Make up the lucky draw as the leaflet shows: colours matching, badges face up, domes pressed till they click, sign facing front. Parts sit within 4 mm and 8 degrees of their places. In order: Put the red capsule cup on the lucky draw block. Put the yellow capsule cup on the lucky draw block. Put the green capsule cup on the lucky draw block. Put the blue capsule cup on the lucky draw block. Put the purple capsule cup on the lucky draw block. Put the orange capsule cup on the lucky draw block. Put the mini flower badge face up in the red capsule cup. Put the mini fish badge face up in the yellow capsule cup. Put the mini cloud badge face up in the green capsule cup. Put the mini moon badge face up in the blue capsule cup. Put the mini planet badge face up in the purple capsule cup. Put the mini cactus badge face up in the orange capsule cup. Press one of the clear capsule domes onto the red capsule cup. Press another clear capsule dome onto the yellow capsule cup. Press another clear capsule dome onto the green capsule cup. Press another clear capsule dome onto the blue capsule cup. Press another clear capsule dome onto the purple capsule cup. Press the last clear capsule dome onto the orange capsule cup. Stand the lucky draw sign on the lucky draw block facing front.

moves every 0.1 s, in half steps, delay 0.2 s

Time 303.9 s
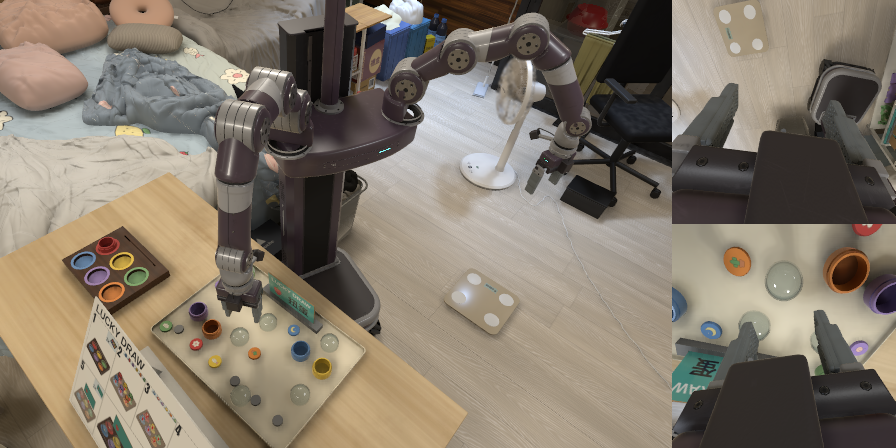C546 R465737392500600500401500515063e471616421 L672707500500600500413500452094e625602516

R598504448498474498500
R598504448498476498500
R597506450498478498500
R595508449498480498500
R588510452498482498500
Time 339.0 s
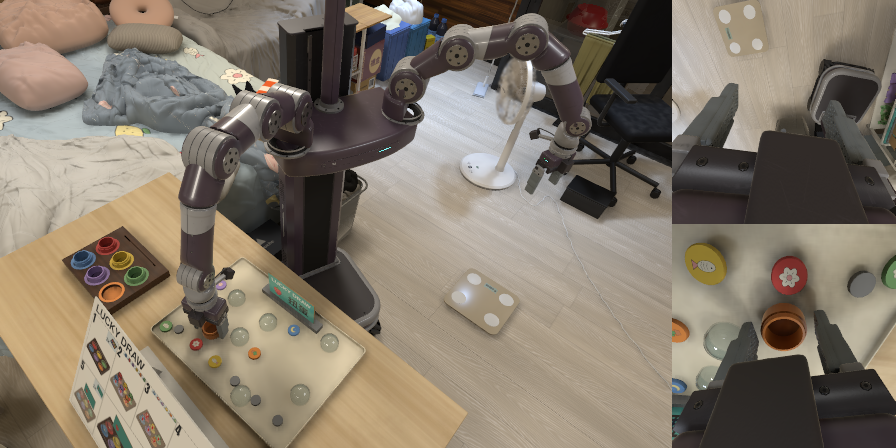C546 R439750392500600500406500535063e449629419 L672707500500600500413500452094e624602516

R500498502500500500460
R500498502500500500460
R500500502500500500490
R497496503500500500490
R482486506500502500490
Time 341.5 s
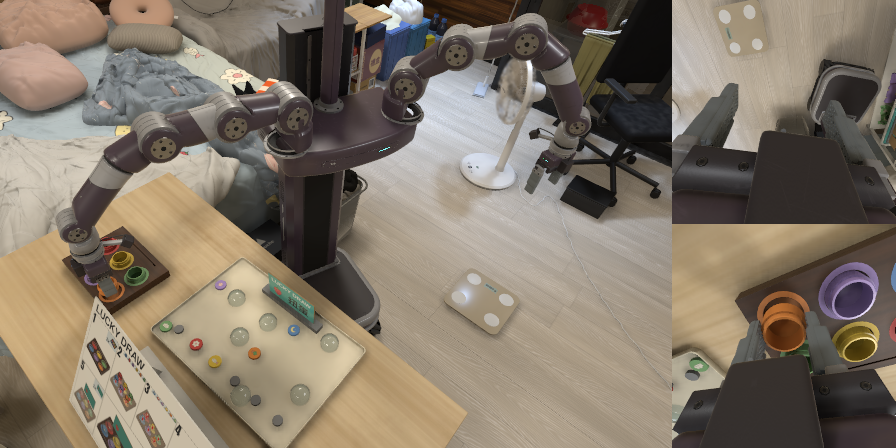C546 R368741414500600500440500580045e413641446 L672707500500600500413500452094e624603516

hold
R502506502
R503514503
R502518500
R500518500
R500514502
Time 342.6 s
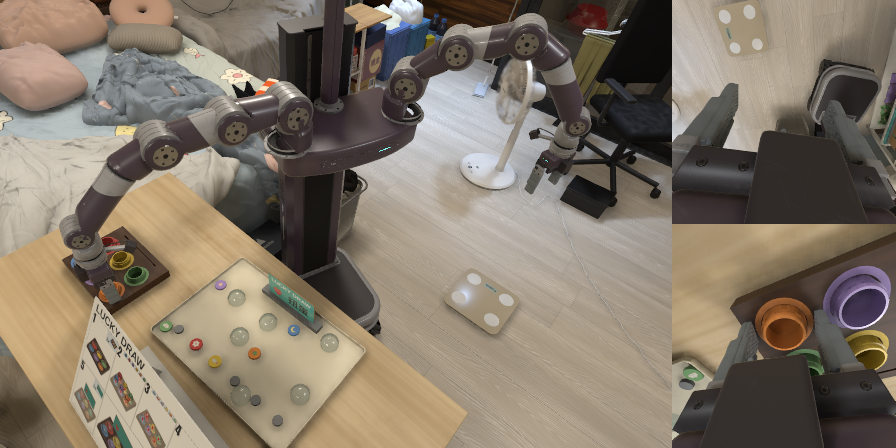C546 R369746414500600500440500580063e413646446 L672707500500600500413500452094e624603516

R502472502
R504452501
R523456499500498500500
R548474496500494500500
R572488489500490500500
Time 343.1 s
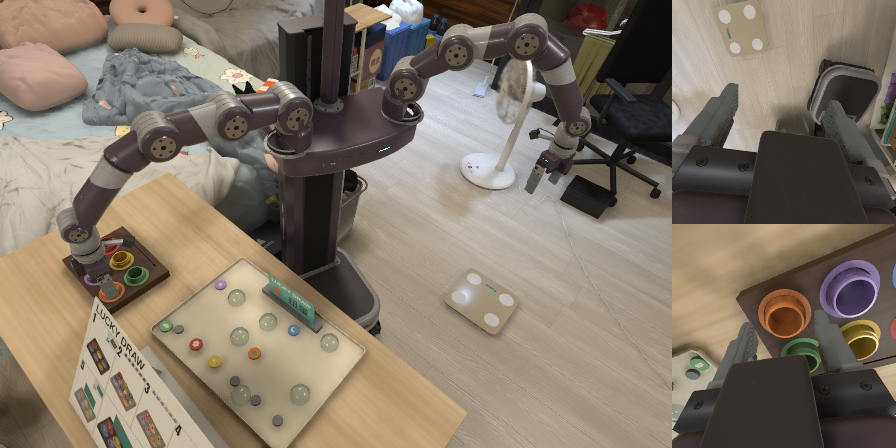C546 R371739414500600500439500579063e414637445 L672707500500600500413500452094e624603516

R586492482500484500485
R593496478500480498500
R592498473500478498500
R589500466500476500500
R588502462500476498500
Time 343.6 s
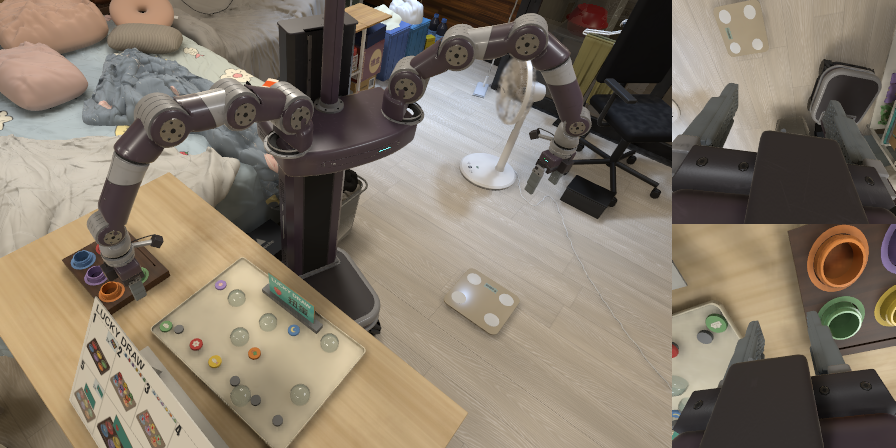C546 R391737409500600500429500571048e421626440 L672707500500600500413500452094e624603516

R586502455500476498500
R583504451498476498500
R578506445498476498500
R575506441500478500500
R571510440500482500500
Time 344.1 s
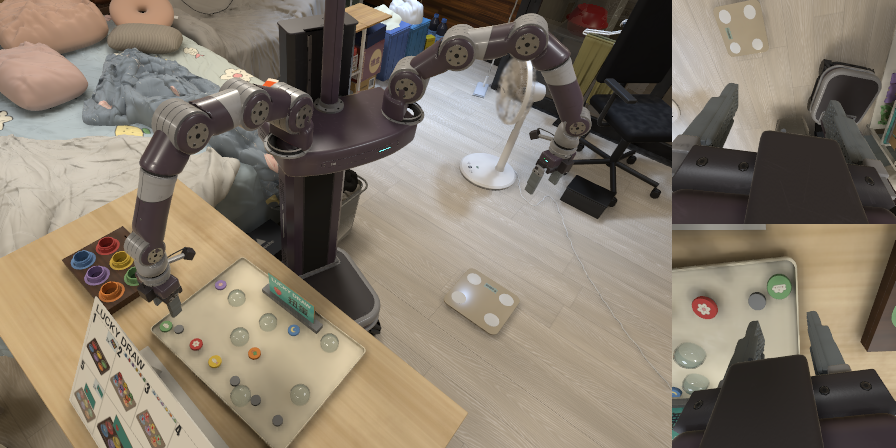C546 R416738396500600500414500551048e437622428 L672707500500600500413500452094e624603516

R562514440498484498500
R545518453498488498500
R530520468
R514512483498498500500
hold
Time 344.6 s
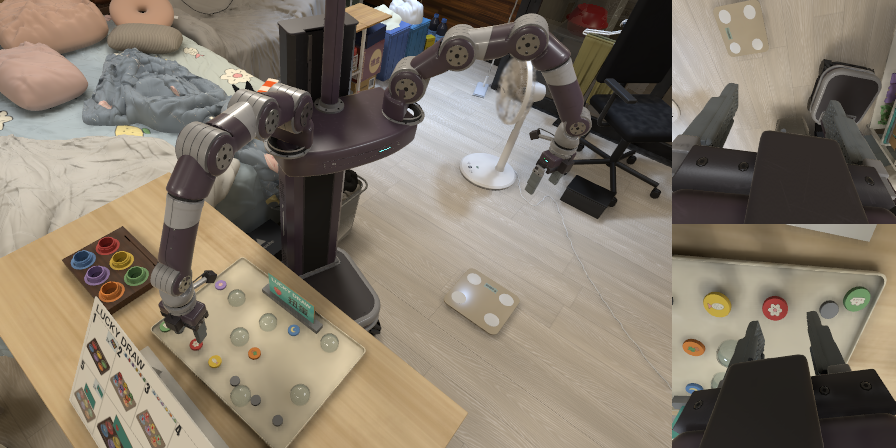C546 R431743382500600500408500540048e447629420 L672707500500600500413500452094e624602516

hold
hold
R498510502
R498522502
R500526502
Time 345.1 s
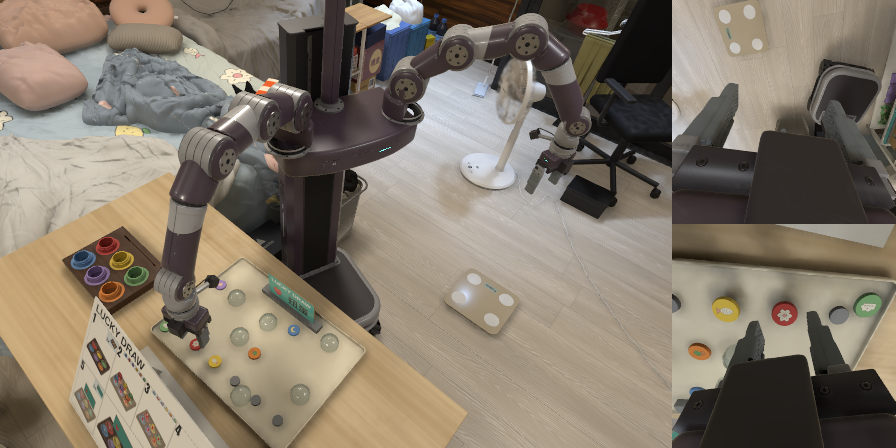C546 R432744381500600500408500539048e447630419 L672707500500600500413500452094e624602516

R500524502
R500518502
R500510502
R500504502
hold
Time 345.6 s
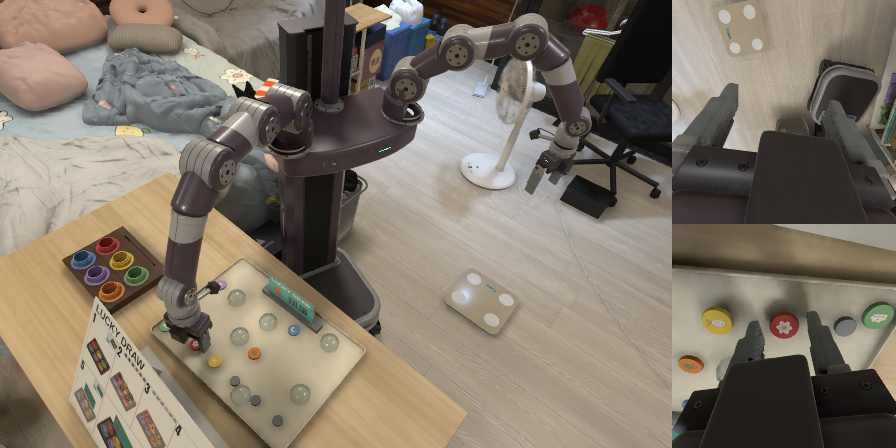C546 R432750381500600500408500539048e447636419 L672707500500600500413500452094e624602516

hold
R500498502500500500460
R500498502500500500460
R500498500500500500460
hold
R494490507
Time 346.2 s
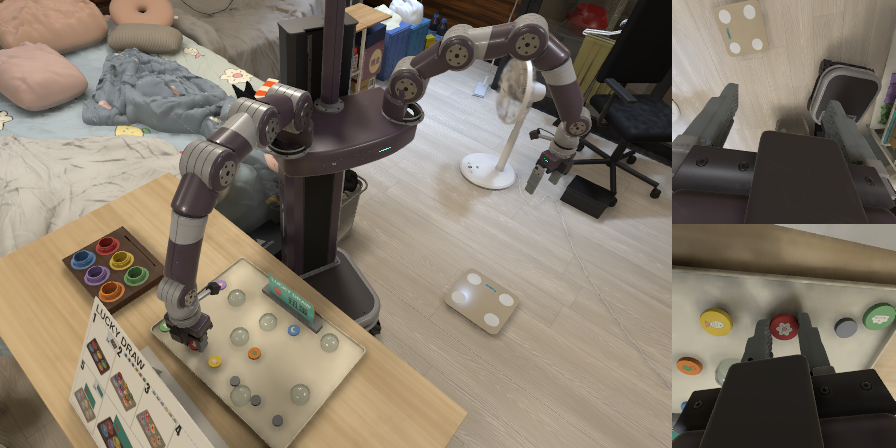C546 R431750381500600500408500539030e447636418 L672707500500600500413500452094e624602516

R486474515500502500500
R469466528500506500500
R451468546500512500500
R435474561500516500500
R428480568500520500500
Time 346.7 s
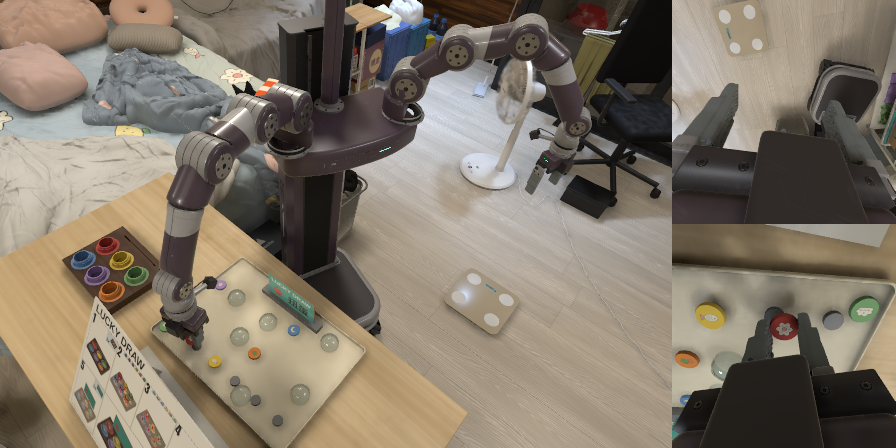C546 R427745385500600500409500542030e442629422 L672707500500600500413500452094e624602516

R425484570502522500500
R423486569502524500500
R423488571502526500500
R425488571502528500500
R425488571500530500500
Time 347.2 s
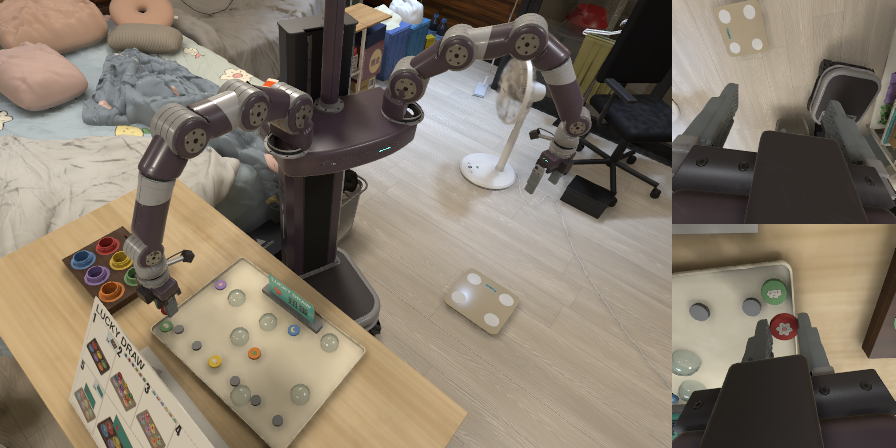C546 R407740403500600499420501560030e429624434 L672707500500600500413500452094e624603516

R423488571500530500500
R423490571502530500500
R423492571502530502500
R425492571502530502500
R423492571502528502500
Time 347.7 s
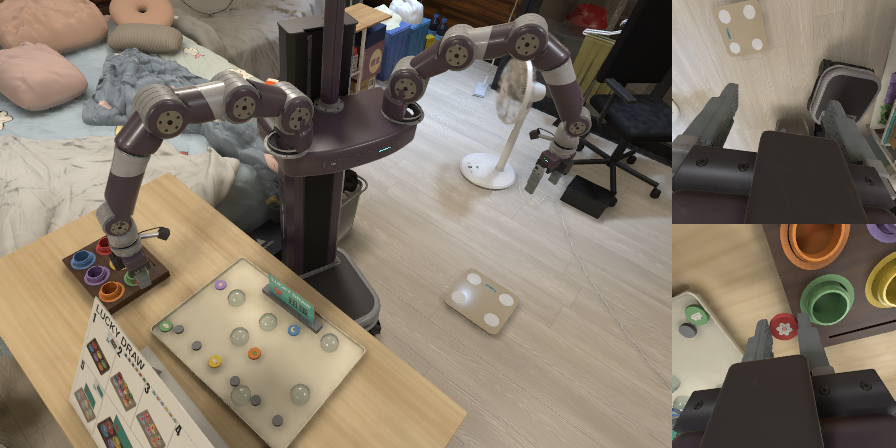C546 R386738422501600500440501580030e416624448 L672707500500600500413500452094e624603516

R423494571502526500500
R425494571500526500500
R425496570500524502500
R428500568502520502500
R436506558502514502500
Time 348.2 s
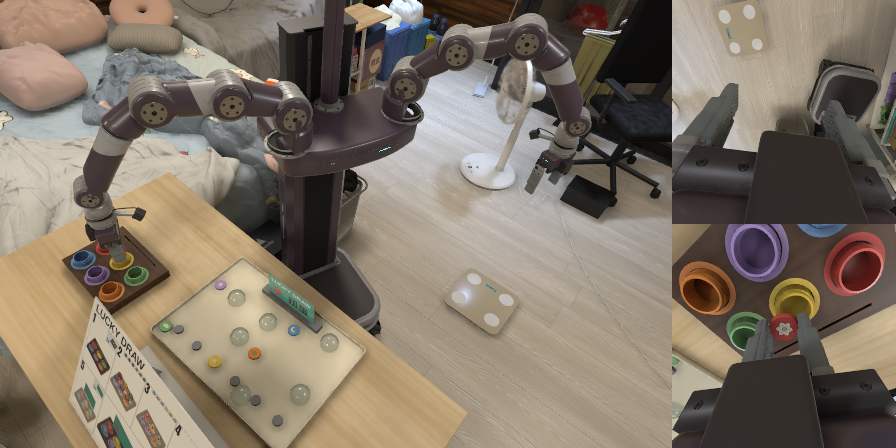C546 R365736441501600499462501593030e407629462 L672707500500600500413500452094e624603516

R454514543500510502500
R474514525
R490506510
R498500502502500500500
hold
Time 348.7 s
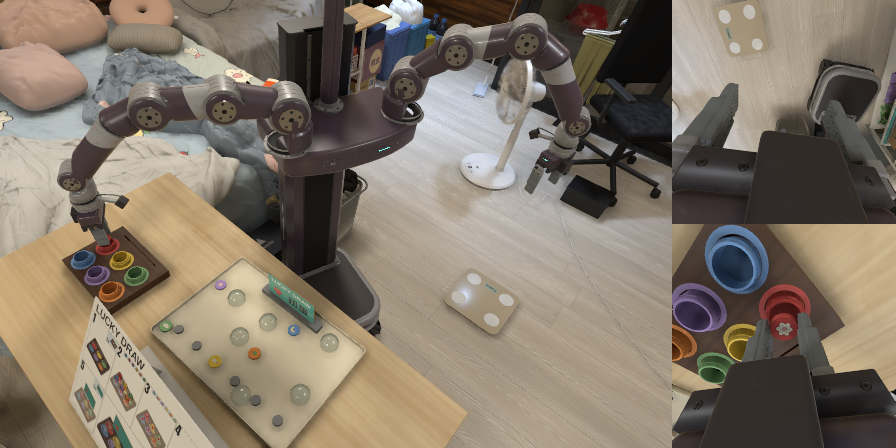C546 R352739453500600499472501596030e403638469 L672707500500600500413500452094e624603516

hold
R502510498
R503518497
R502516498
R500506500500500502513
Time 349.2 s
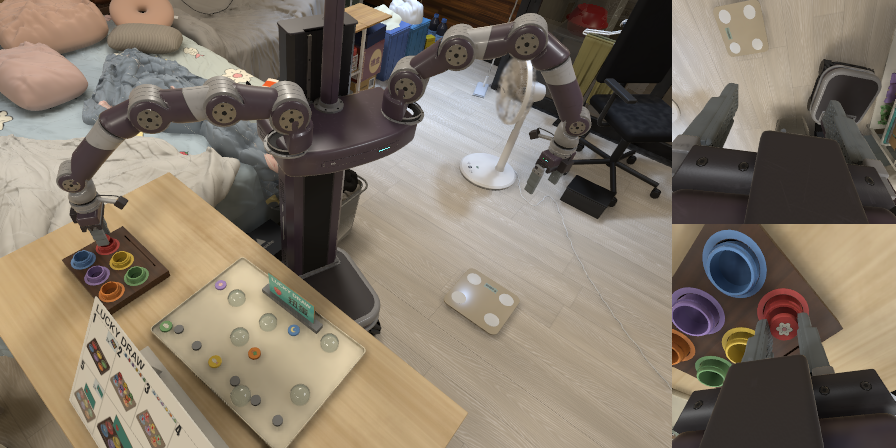C546 R352741453500600500472500596030e403640468 L672707500500600500413500452094e624603516

R502502500
hold
hold
R502496498
R510482490500498500500
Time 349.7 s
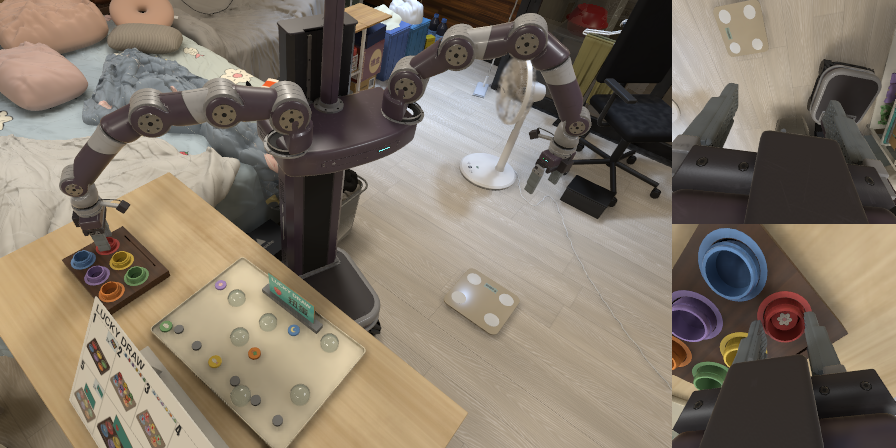C546 R352742452500600500472500596043e403641468 L672707500500600500413500452094e624603516

R523470480500496500505
R545472461500492500500
R565480445500486498500
R576488435500482498500
R579494431498478500500
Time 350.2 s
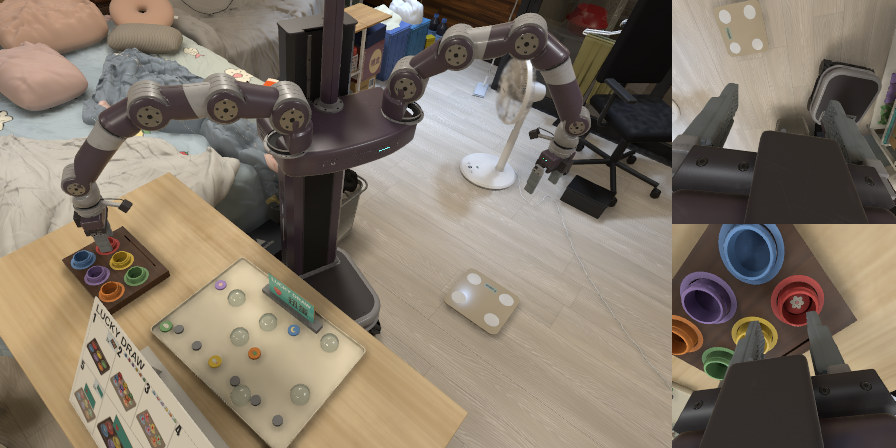C546 R357738447499600500469500595048e405633465 L672707500500600500413500452094e624603516

R581498430498476500500
R581498430500474498500
R581496430500472498500
R581496428498470498500
R581498428498470498500
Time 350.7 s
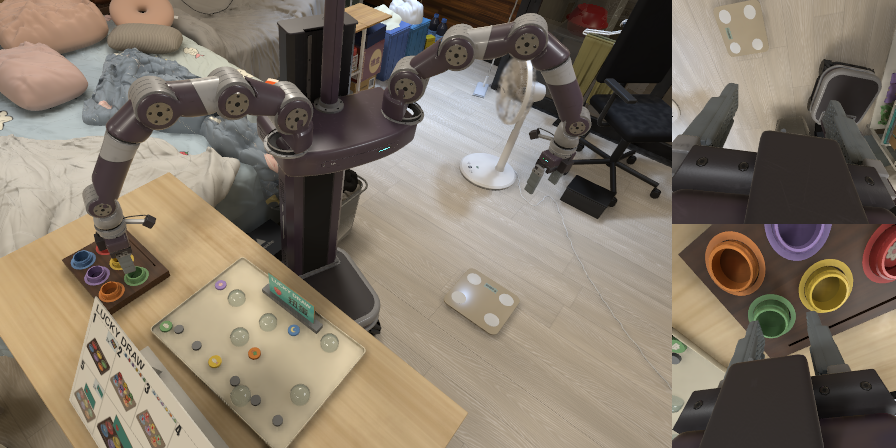C546 R381736427499600500447499585048e417622448 L672707500500600500413500452094e624603516

R581500430500470498500
R581502430500470500500
R581502430498468500500
R581504430498468498500
R581506430498470498500
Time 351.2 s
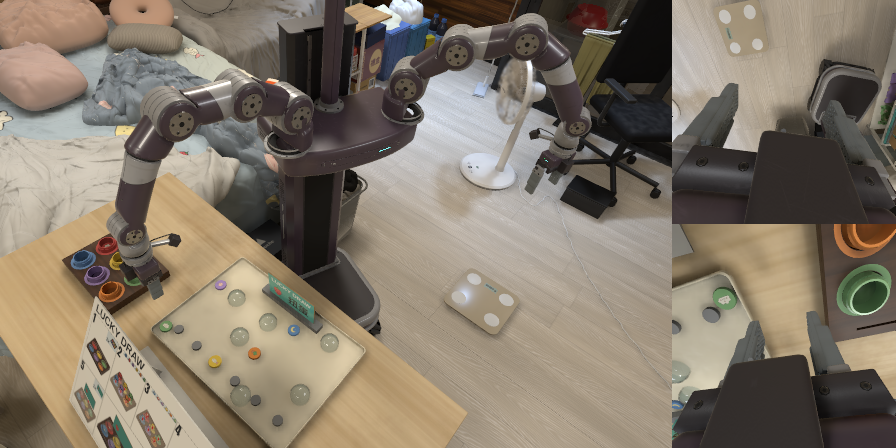C546 R401736409499600500427499569048e428621437 L672707500500600500413500452094e624603516

R579506429498472498500
R579504429500472500500
R581504430500474500500
R581506430498476498500
R577508431498480498500
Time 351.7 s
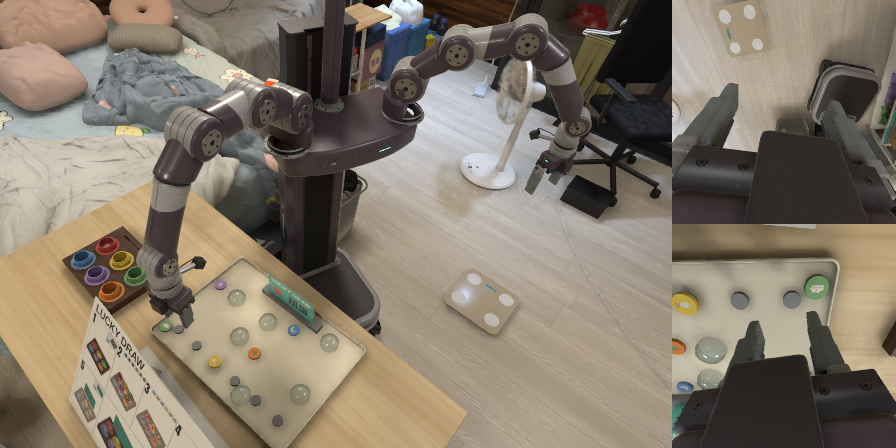C546 R426738388499600501410499544048e446624423 L672707500500600500413500452094e624603516

R571512436498482500500
R556518451498488500500
R538520467498494498500
R518514483498496498500
R505504495498498500500
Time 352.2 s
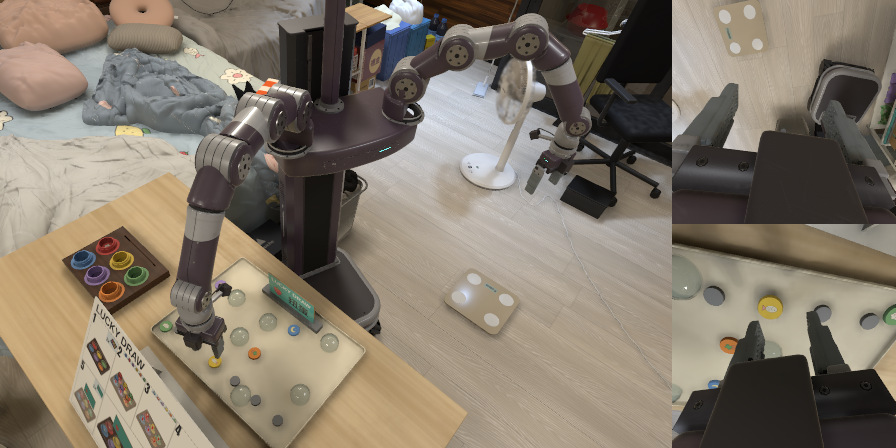C546 R444742372500600501404499529048e457633415 L672707500500600500413500452094e624602516

hold
hold
R497510503
R495520503
R495524503
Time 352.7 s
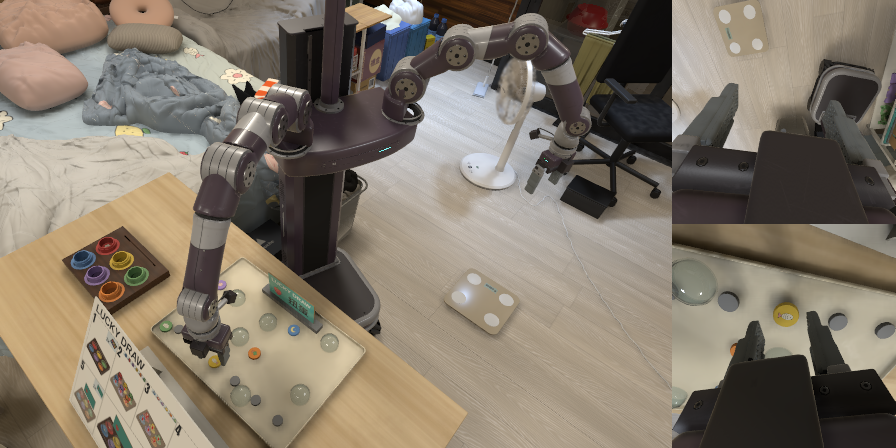C546 R446744370500600500404500528048e457635415 L672707500500600500413500452094e624602516

R498524502
R500518502
R500510502
R500504502
hold
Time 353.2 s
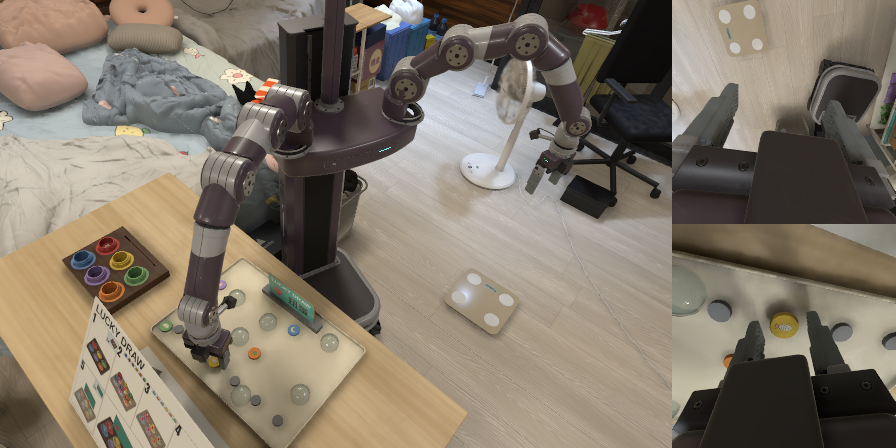C546 R445750370500600500404500528048e457640415 L672707500500600500413500452094e624602516

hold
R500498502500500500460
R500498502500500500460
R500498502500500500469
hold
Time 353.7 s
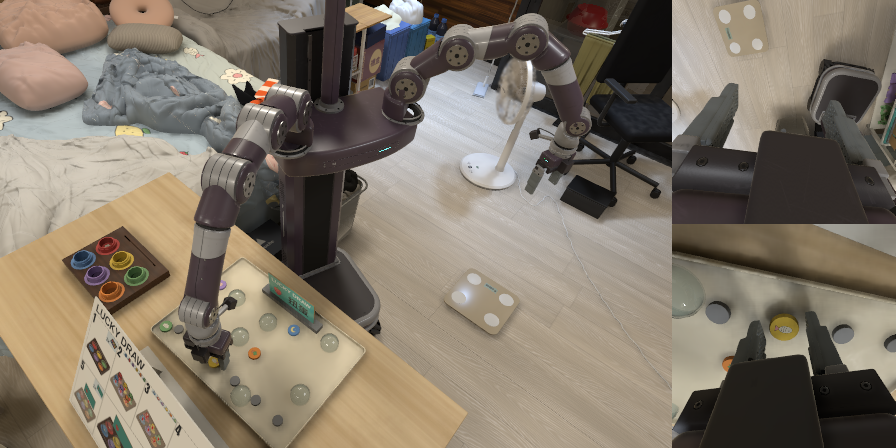C546 R445750370500600500404500528031e457640415 L672707500500600500413500452094e624602516

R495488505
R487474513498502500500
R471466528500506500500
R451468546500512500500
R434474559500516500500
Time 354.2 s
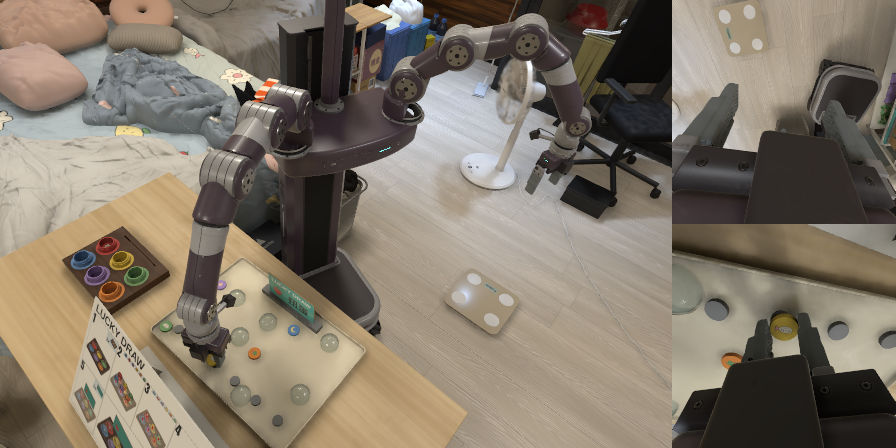C546 R443747372500600499404500529030e455635416 L672707500500600500413500452094e624602516

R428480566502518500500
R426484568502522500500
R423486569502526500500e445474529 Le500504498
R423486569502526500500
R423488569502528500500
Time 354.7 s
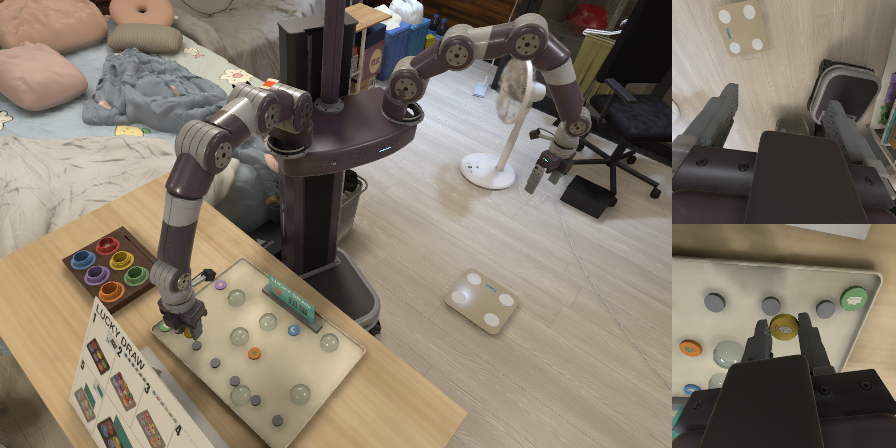C546 R425741388500600499411501545031e441625425 L672707500500600500413500452094e624603516

R423490569502530500500
R425488570500530500500
R425490570500528500500
R423492569502530500500
R423492569502530500500
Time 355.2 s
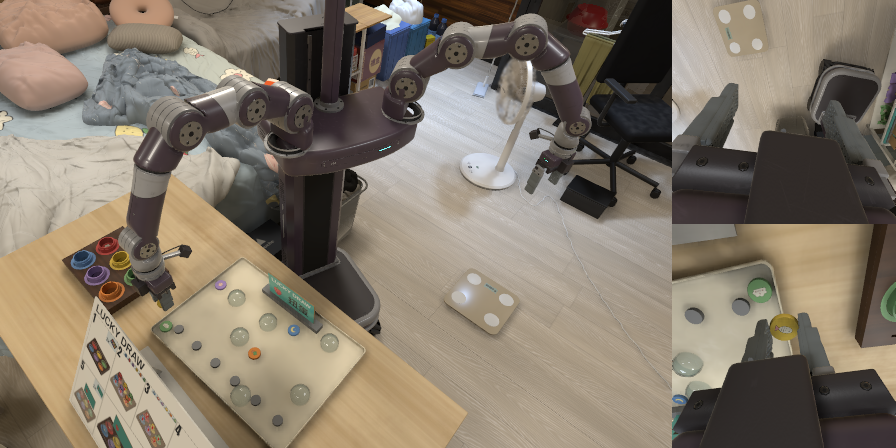C546 R404738406500600499426501568030e427621436 L672707500500600500413500452094e624603516

R423494569502528500500
R423494571502526502500
R423494571502524502500
R425496570500522502500
R426498566500520500500
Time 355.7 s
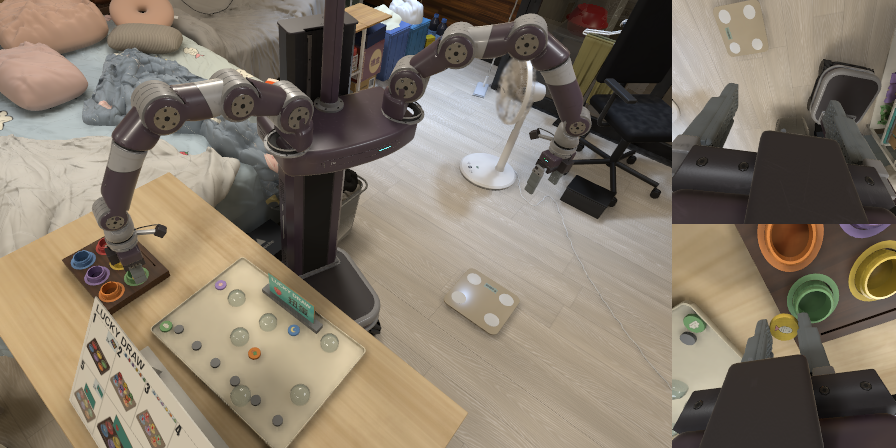C546 R383736425500600500447500585030e415623450 L672707500500600500413500452094e624603516

R436506558502516500500
R454514543502510502500
R474514525
R490506510500502500500
hold
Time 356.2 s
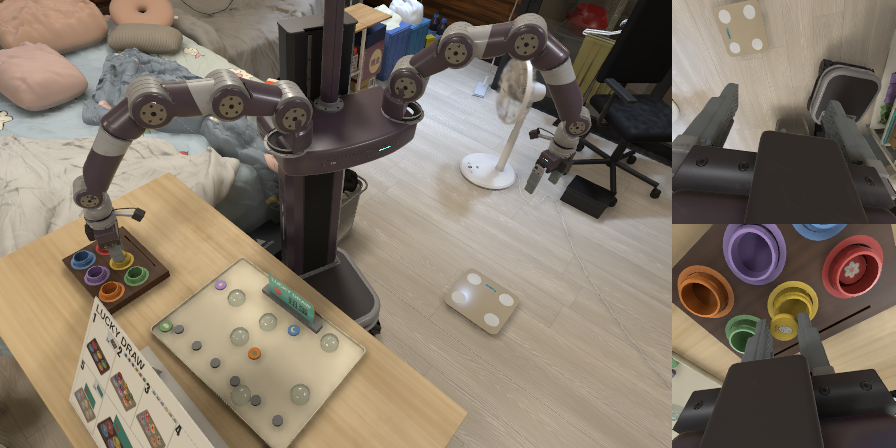C546 R367738439500600500459500591030e408629459 L672707500500600500413500452094e624603516

hold
hold
hold
R502510502
R503520503
R504516501500500502500
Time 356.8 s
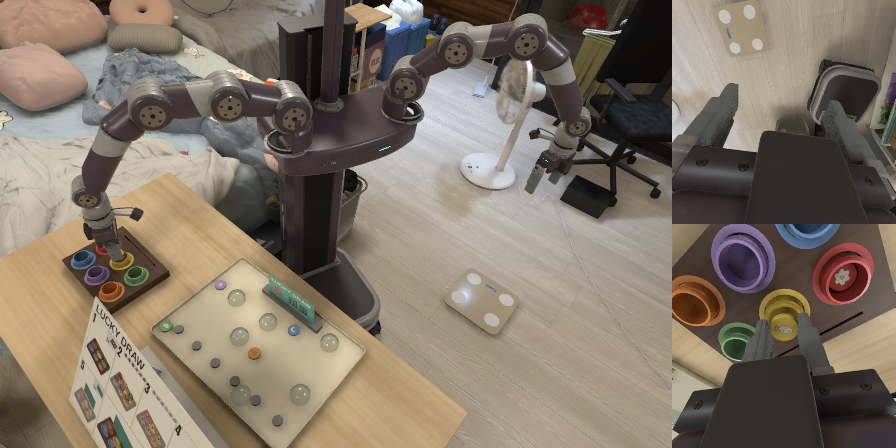C546 R366739440500600500460500592030e408631459 L672707500500600500413500452094e624603516

R502508500500500502513
hold
hold
hold
R502496500
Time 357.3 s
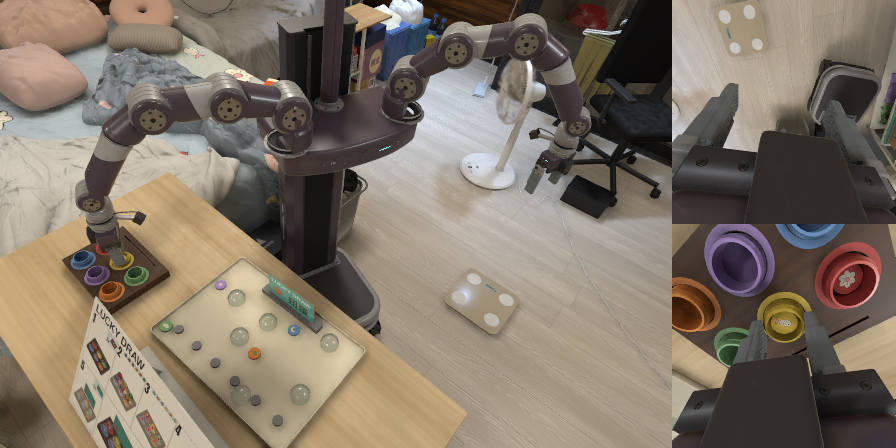C546 R366742440500600500460500592043e408632459 L672707500500600500413500452094e624603516

R507478495500494500500
R516460485500488500500
R532446468500472500500
R545438455500454498496
R551440446500438498500
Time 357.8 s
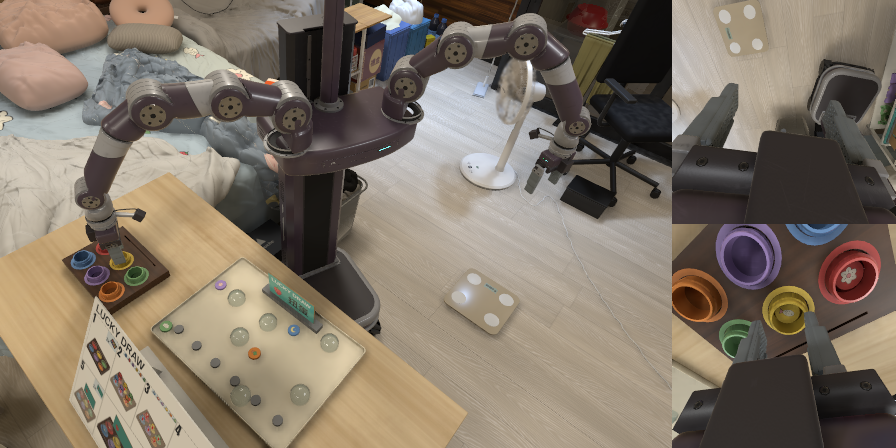C546 R369737437499600500453500588043e411625457 L672707500500600500413500452094e624603516

R551444444500430500500
R551450446500426500500
R548454449500424498500
R545454453500424498500
R545456453500426498500
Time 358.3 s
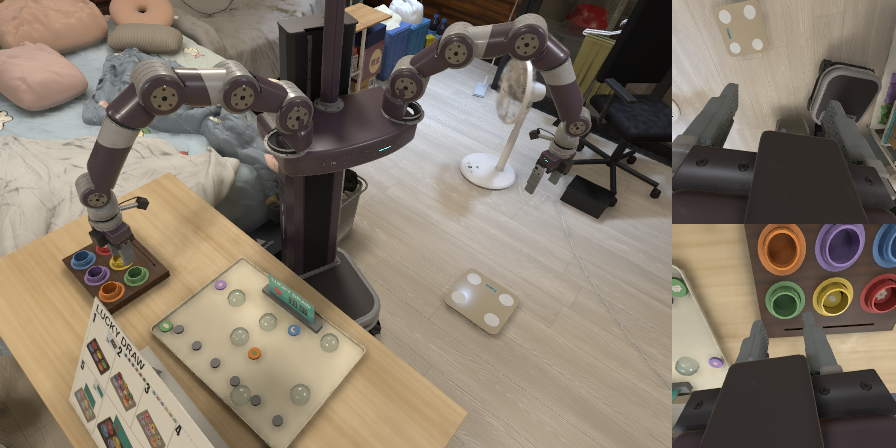C546 R382722423499600500411499545039e421611449 L672707500500600500413500452094e624603516

R545458453500426498500
R545458453500424498500
R546458451500426500500
R548462449500426500500
R551476444498426498500
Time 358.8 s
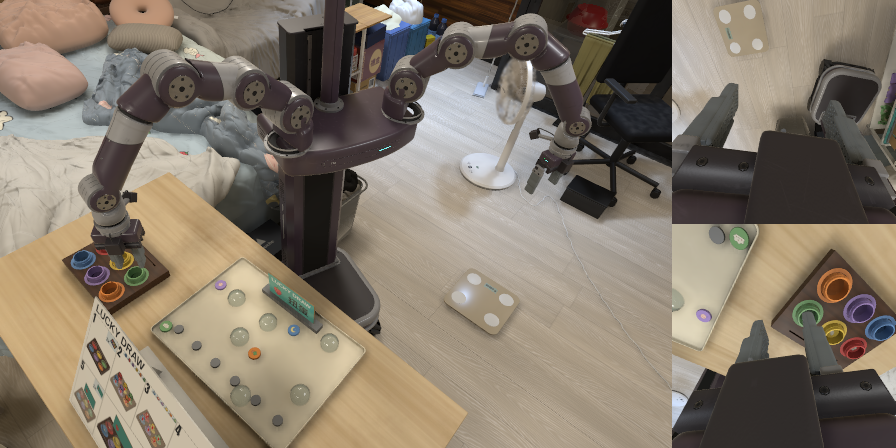C546 R393711411500600500402500481039e429605445 L672707500500600500413500452094e624603516

R554494440498430498500
R546530449500448500500
R532566464500468500500
R514590483498486500500
R503602497
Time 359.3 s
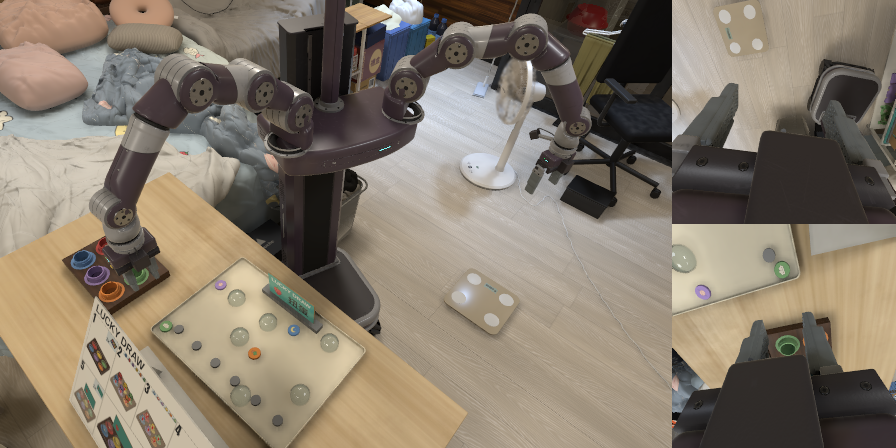C546 R408711395500600501435500424039e438608434 L672707500500600500413500452094e624603516

R499604504
R499600504
R499582504
R499558504
R497530503
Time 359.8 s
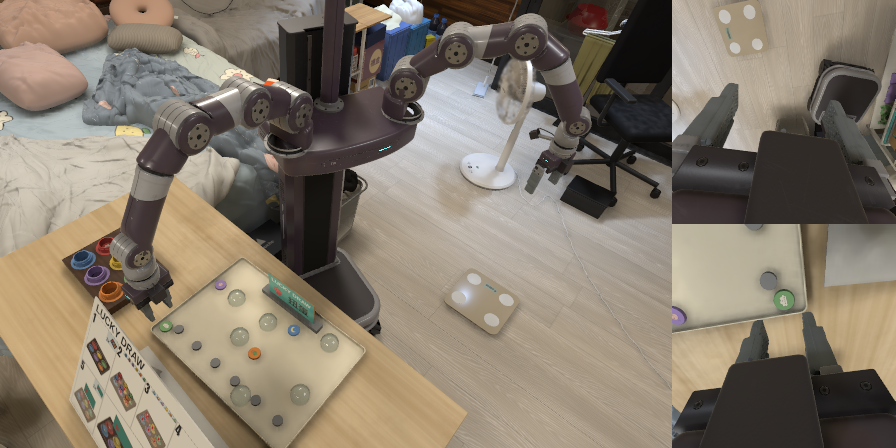C546 R409738393501600501438501422039e434627428 L672707500500600500413500452094e624603516

hold
R499500504
hold
R500500502
R500506502
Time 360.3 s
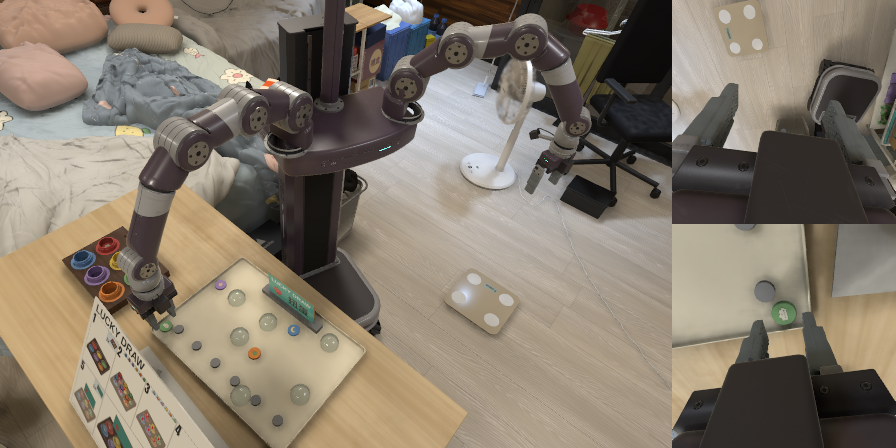C546 R409744393500600500437500422039e433631428 L672707500500600500413500452094e624603516

R499516504
R497522503
R499526504
R500526502
R500520502
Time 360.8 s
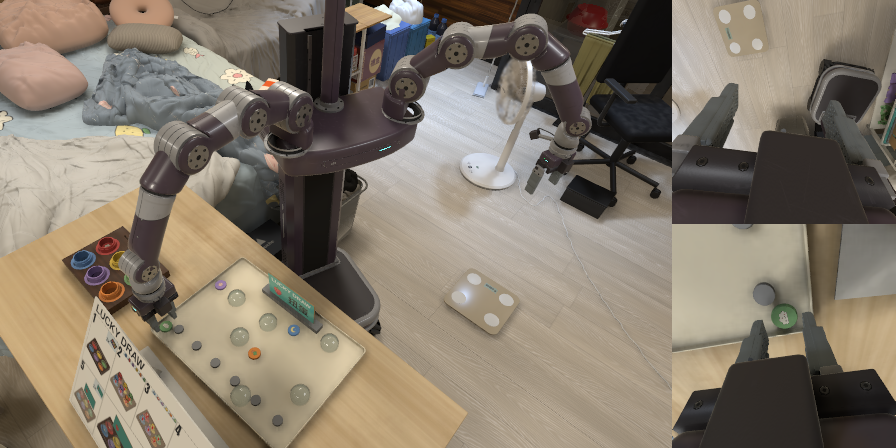C546 R409748394500600500437500422039e433635428 L672707500500600500413500452094e624603516

R500512502
R500506502
hold
hold
R502498502500500500461
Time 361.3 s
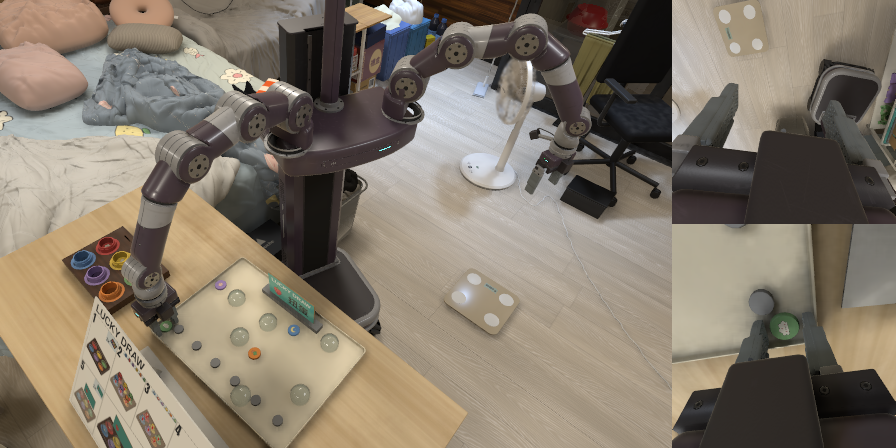C546 R409752394500600500437500422039e432639427 L672707500500600500413500452094e624603516

hold
hold
hold
R500494502
R500476502
R500454502
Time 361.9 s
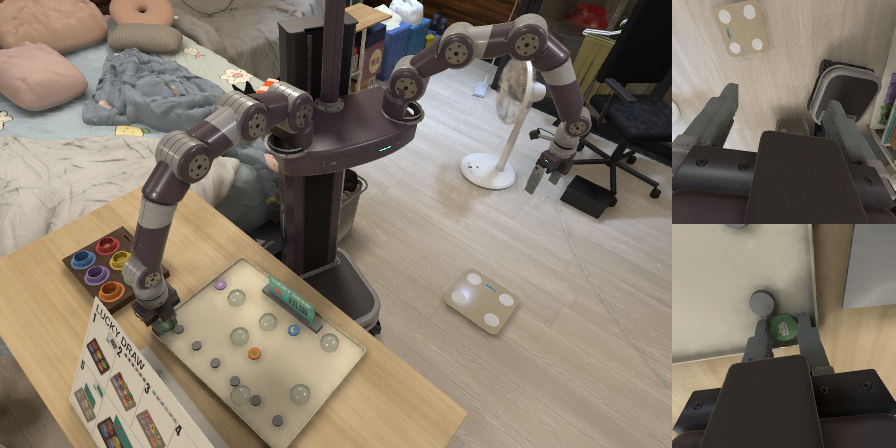C546 R409752394500600500437500422030e433638427 L672707500500600500413500452094e624603516

R500430502
R502414502
R501404504
R501398504
R502396502
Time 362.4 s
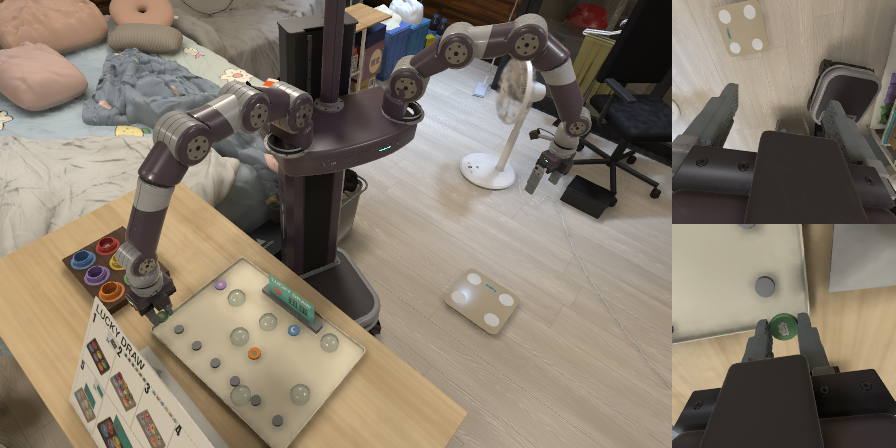C546 R409738394500600499437499422030e434626429 L672707500500600500413500452094e624603516

R499398504
R491404512502504498500
R482416525500508498500
R466456544500518498500
R452496559502530498500
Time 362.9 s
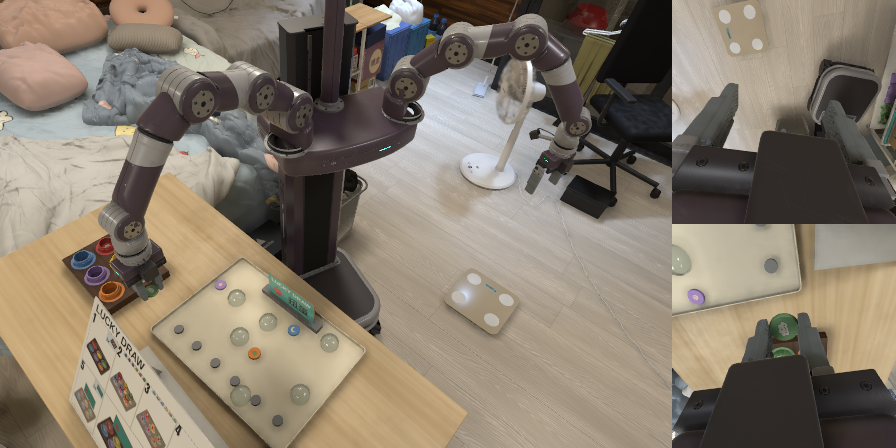C546 R408709395500600499436499424030e438603438 L672707500500600500413500452094e624603516

R450526559502534500500
R453542553500534500500
R458550552500534500500
R458556552500536502500
R458564552500534502500
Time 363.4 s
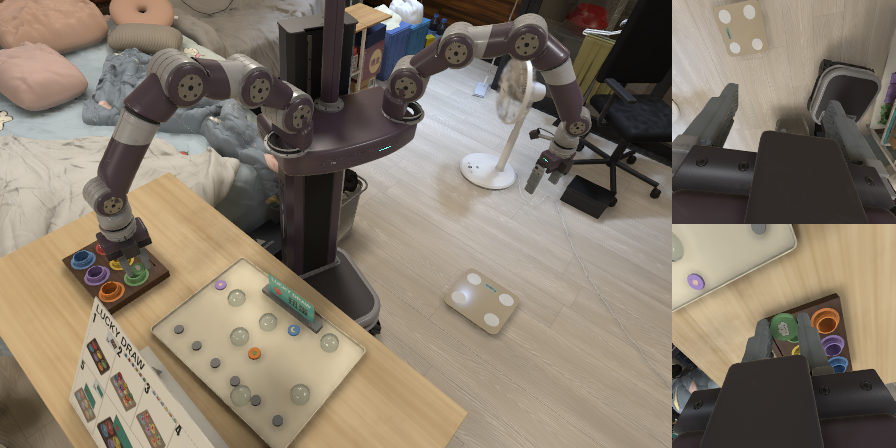C546 R396712409501600500417501445030e429606444 L672707500500600500413500452094e624603516

R458570552500532502500
R458572552502530502500
R461570549502526502500
R469558538500516502500
R480544526500508502500
